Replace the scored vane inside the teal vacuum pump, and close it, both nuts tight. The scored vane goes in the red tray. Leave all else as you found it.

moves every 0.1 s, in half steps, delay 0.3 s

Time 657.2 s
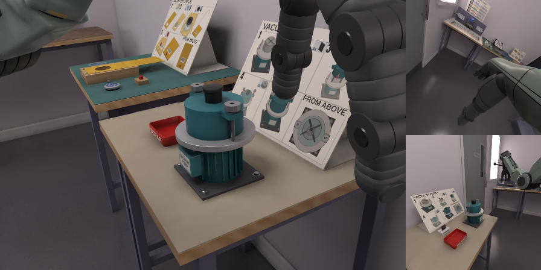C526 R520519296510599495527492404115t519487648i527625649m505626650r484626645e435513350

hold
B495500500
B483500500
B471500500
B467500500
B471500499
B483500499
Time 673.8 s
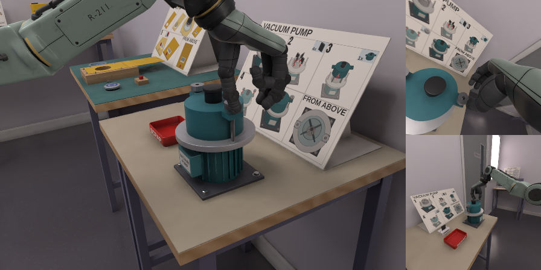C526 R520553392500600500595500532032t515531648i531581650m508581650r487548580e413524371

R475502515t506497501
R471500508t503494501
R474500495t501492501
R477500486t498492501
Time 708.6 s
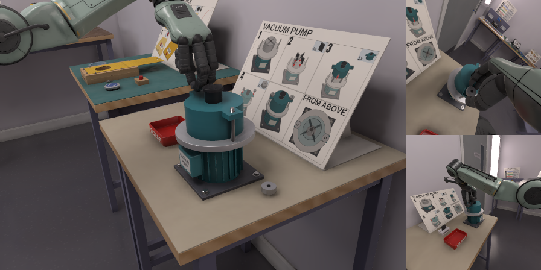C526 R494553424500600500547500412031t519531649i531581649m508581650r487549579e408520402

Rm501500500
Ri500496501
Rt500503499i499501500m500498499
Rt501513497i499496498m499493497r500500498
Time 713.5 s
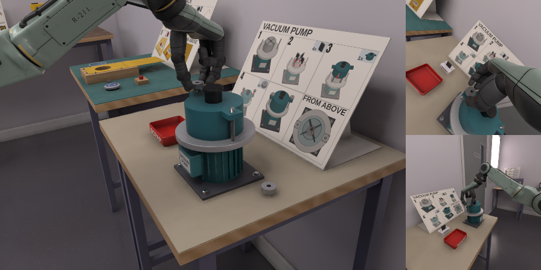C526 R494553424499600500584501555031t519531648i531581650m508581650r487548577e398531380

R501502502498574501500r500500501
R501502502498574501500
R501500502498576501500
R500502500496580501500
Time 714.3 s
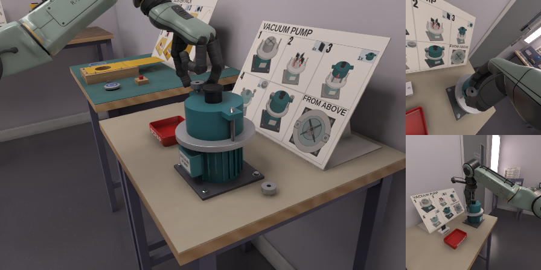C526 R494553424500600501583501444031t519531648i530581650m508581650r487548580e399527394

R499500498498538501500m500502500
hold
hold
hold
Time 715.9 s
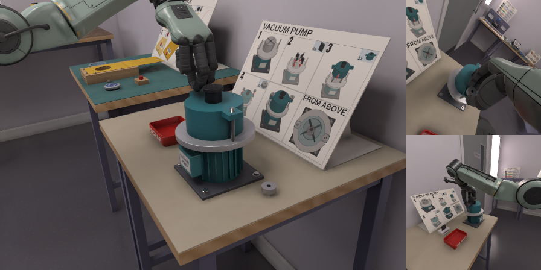C526 R494553424500600500547500412021t520535648i531576649m508576650r487548577e408520402

R500498500500428500500m499491497r500500497
R500498500502418499500t501518495i499492498r500501497
R500498500502418499500t502520494i499491497m499490496r500501497
R502498499502420499500t502522493i498489497m500489495r500501497
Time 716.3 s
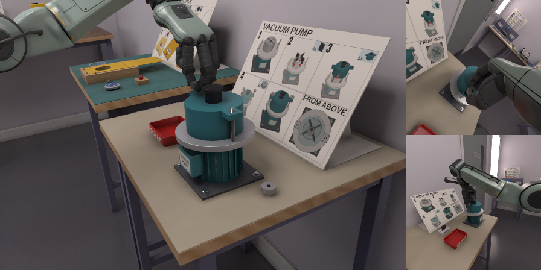C526 R494553424499600499572500430021t520535648i531575649m508576650r487548573e402525398

R499500498502422499500t502523493m500488495r500501497
R499500498502422499500
R500500500502424499500r500501498
R500500500502428499500
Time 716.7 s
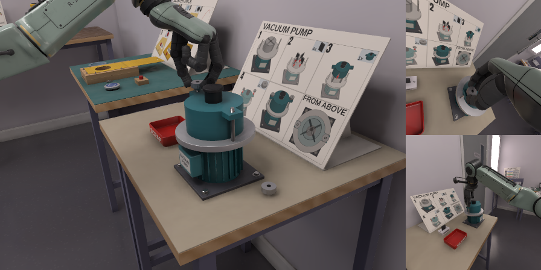C526 R494553424499600499599501485020t519536648i531575650m508575649r487550569e395531388

R502498499502428501500
R502498499502426501500
R502500499502426501500
R502500499502426501500
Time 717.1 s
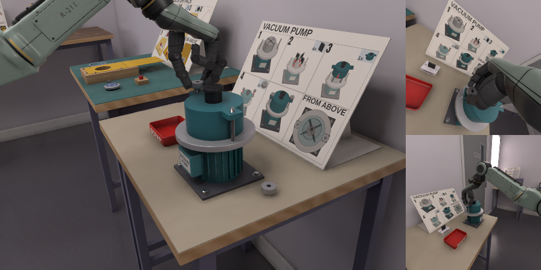C526 R494553424500600499591501541020t519536648i530575650m508575649r487551567e396532381

R502498499502424501500
R502498499502422501500
R502498501501418502500
R502498501501414502500
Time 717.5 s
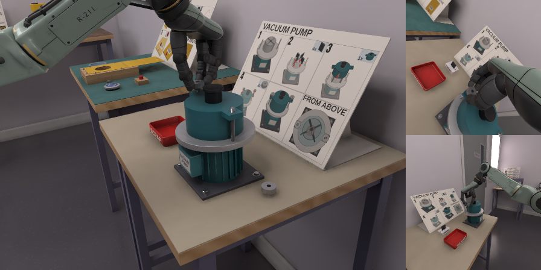C526 R494552424500600499554501584020t519536648i530575650m508575649r487551567e405528378

R502498501501416504500
R502498501501418504500
R502496501501430502500
R501492502501462502500
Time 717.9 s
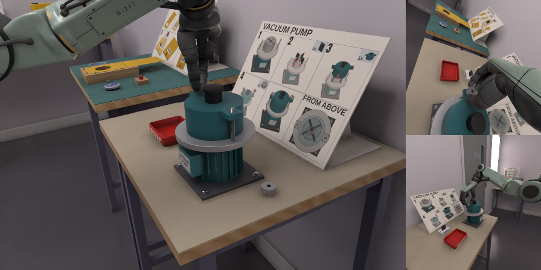C526 R494553424500600499493501600020t519536648i530575650m508575649r487551567e420518379

R501490502
Rt502522493m500490496r500501500
Rt502520494i499491497m500491497
hold
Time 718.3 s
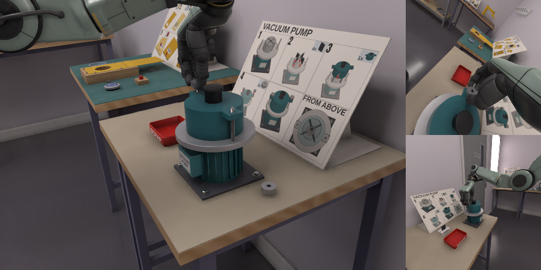C526 R494552424500600500461500592020t519536648i530575650m508575649r487551567e428510381

hold
R498492499500506500500
R494484500500514500500t502516496i498493498m500492497
R484488501500530500500
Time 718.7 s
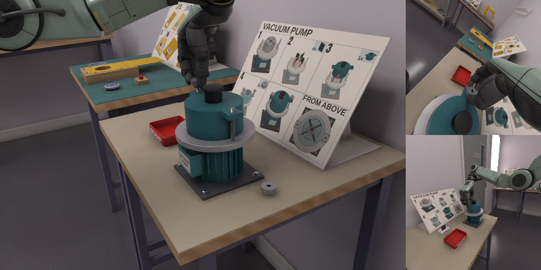C526 R494551424499600500461500592020t519536648i531575650m508576650r487552567e428510381

R473496501500546500500t502517495i498492497m500491496
R463504502500556500500t502520494i499490497m500490496
R455514503500562500500t503523492i499489496m499489495
R447526503500564500500t503524492
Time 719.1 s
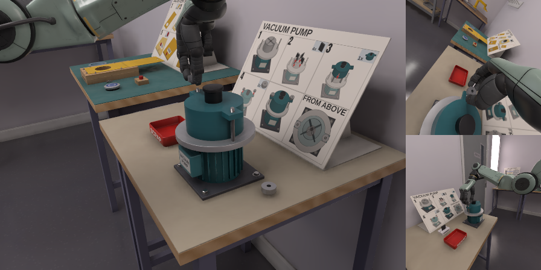C526 R491549424500600500483500598021t519535648i530575650m508576650r487552567e421517379

R445538504500566500500
R443552504500566500500
R445566504500566500500
R449580502500564500500
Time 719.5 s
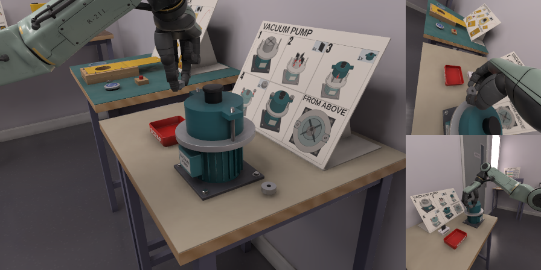C526 R480554425499600500532500595020t519536648i531575649m507575650r487552567e399531376

R455596503499560498500
R463606502498552499500
R475610501498540501500
R485600500499528498500
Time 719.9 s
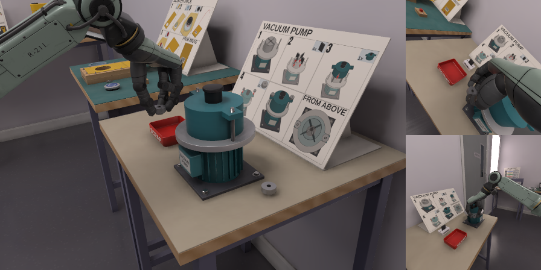C526 R469572425499600500573500568020t519536648i531575649m507575650r487552567e373540373

R492576500499516498500
R496550501500508500500
R500530500
R500518500
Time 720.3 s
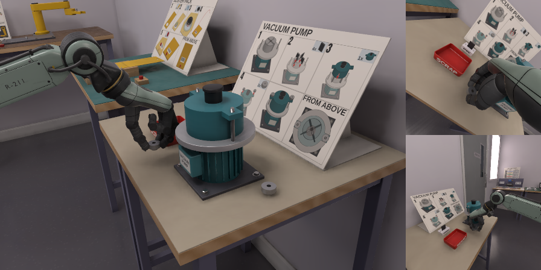C526 R465592425499600500587501549020t519536648i531575649m507575650r487552567e364541370

R500508500499500498500t502521493
Rt502515496i498492498m501492497
hold
hold
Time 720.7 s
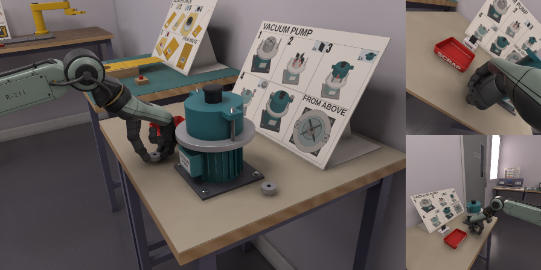C526 R465597425499600500588501548020t519536648i531575649m507575650r487552567e363541370

Rt501510497i499495498m500495498
Rt500502500i500499500m499499500
Rt500500499i500501500m499500500
R500500500t500500499m499501500
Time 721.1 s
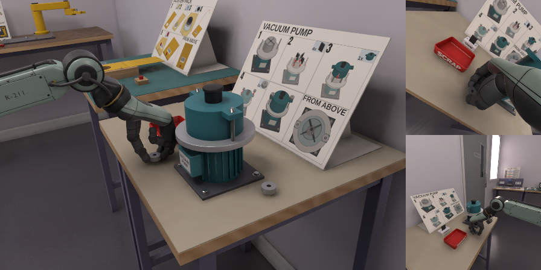C526 R465597425500600500588500548021t520535648i531575650m509576650r487552567e363541370

Rt500500499i500501500
Rm500501499
Rt500497501i500504500m500504500
Rt500493501i500507500m501509500r500498505
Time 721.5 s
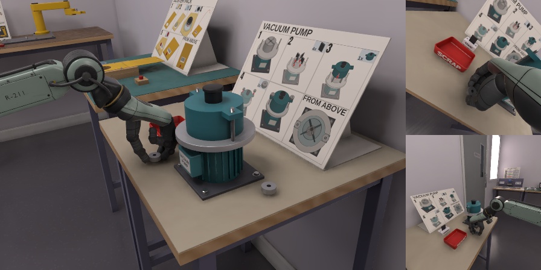C526 R465597425500600500588500548025t519533648i531577650m507577650r487552567e363541370

Rm501507500r500497507
Rt500497500r500498509
Rr500499507
Rr500500505
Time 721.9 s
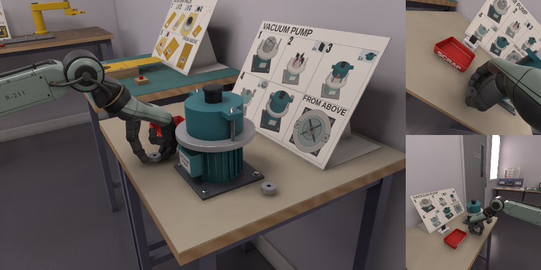C526 R465597425500600500588500548037t519528649i531583650m508584650r487550572e363541370

hold
hold
R500486500t500497500i499503500m500502500r500500501
R500468500t500496500i499505500m500504500
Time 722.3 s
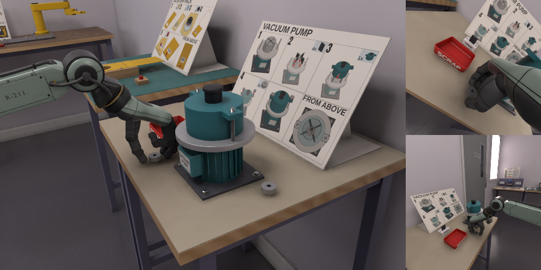C526 R465597425500600500588500548038t519528649i531584650m508585650r487549579e363541370

R502450499502504499500
R503434497503506497500i500502500m500502500
R508414493507508494500
R518400489510510493500
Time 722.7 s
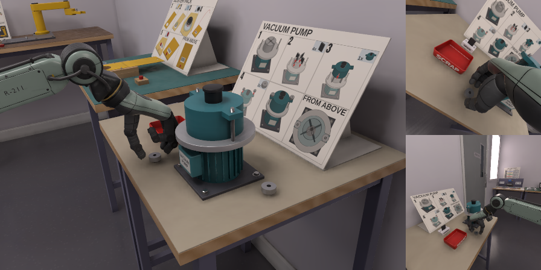C526 R465591425500600500588500547045t519524649i530588650m508588650r487549580e363541370

R530398483514510492500
R539400478516508489500
R550406471517506487500
R559416466520506484500
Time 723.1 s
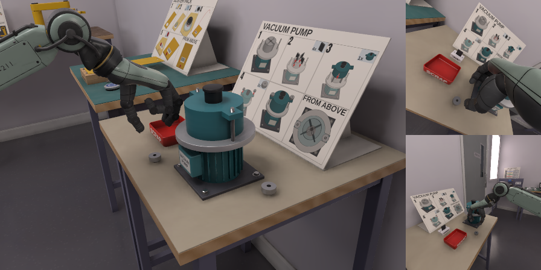C526 R469570423506599508591491540046t519524649i531589650m508589650r487549580e364541370

R566426462524514483500
R568438462527524486500
R565452465531540493500
R557468467534552501500
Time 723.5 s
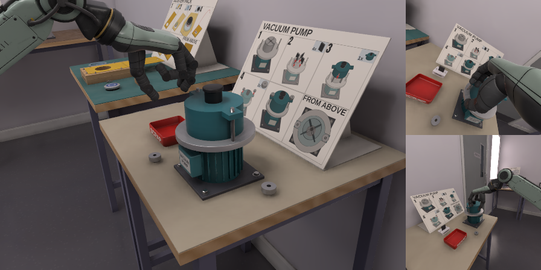C526 R482550417519596523592475531046t519524649i531589650m508589650r487549580e370540370

R547482474535556505500
R539490478534556509500
R530498483532554511500
R523504487531552514500
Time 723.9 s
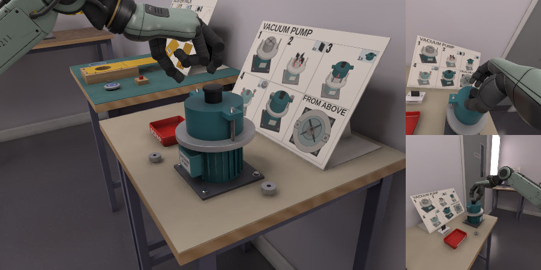C526 R496542410530588538595472490046t519524649i531589650m508589650r487549580e374540370

R512508492525542514500
R505508496517530510500
R500506500508516506500
hold
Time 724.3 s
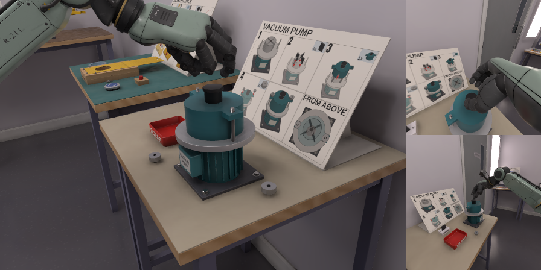C526 R501542407537581545586488451046t519524649i531589650m508589650r487549580e378539372

hold
R500500500500500500500
hold
R500502500
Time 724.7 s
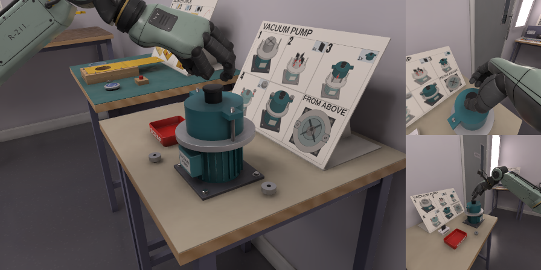C526 R501542407538581545583492444046t519524649i531589650m508589650r487549580e378539373

R500510500
R500518500
R500526500
R499530498
R498532499
R498528501
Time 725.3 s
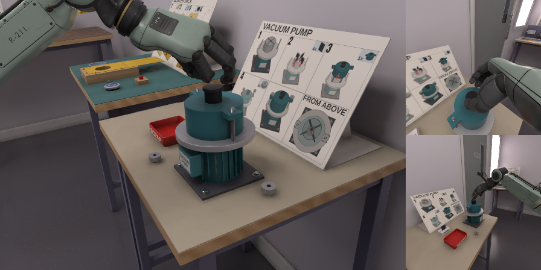C526 R501545407538581545583492444046t519524649i531589650m508589650r487549580e377539373

R500520500
R500514500
R500508500
hold
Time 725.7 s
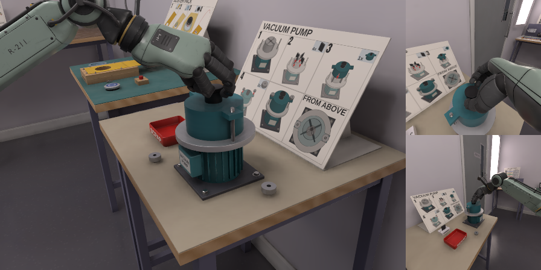C526 R501552407538581545583492444046t519524649i531589650m508589650r487549580e375539372

hold
Rt500502500i500499500m500499500
Rt500505500i500495500m500495500
hold
Rt500504500i500495500m500495500
Rt500504500i500495500m500495500
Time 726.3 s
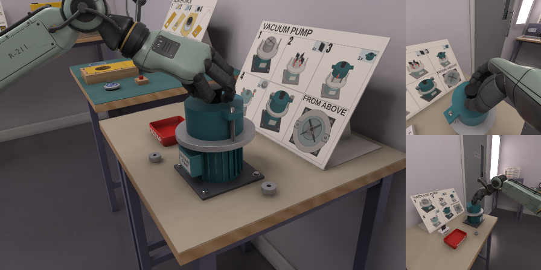C526 R501553407538581545583492444045t519525649i531588650m508588650r487549580e374539372

Ri501500500m500495500
Rt500499500i500501500m500495500
Rt500499500i500498500m499500500
Rt501512497i499492498m500495498r500500499
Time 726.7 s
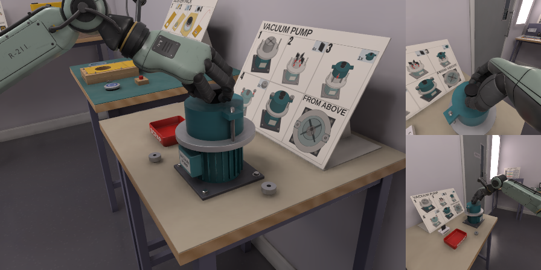C526 R501553407538581545583492444034t519530649i531584650m508582650r487549580e374539372

Rt502523494i498486497m499490496r500500496
hold
Rt502523494i498487497m499489496r500500496
Rt502524493i499486496r500500497
Rm500489496r500500497
